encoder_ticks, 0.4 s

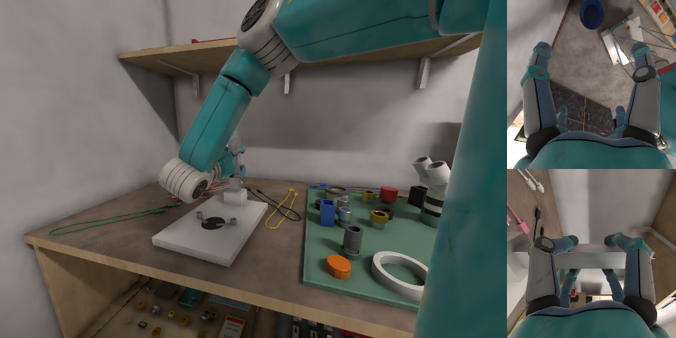R joints 98 38 -135 92 -130 108 19, 534 -436 162, 37 -93 0, -66 -26 71, 53, tips 0 -33 122, 33 0 123, 0 33 123, -33 0 123. L joints 100 77 -57 104 -59 115 -15, 373 303 397, -5 0 -100, 28 -96 -2, 126, tips 0 73 123, 73 0 123, 0 -73 123, -73 0 123. Torso joints 446. Base. Head -49 14. Camera 138 -70 269, 64 -73 -25, -75 -66 0
3160,2478,507,3099,572,3273,2260,53,0,-33,122,33,0,123,0,33,123,-33,0,123,3189,2920,1396,3226,1373,3359,1872,126,0,73,123,73,0,123,0,-73,123,-73,0,123,446,0,0,2048,1493,2211

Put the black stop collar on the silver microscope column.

3161,2473,511,3105,577,3282,2263,59,0,-36,122,35,0,123,0,36,123,-36,0,123,3189,2920,1396,3226,1373,3359,1872,126,0,73,123,73,0,123,0,-73,123,-73,0,123,446,0,0,2048,1495,2212
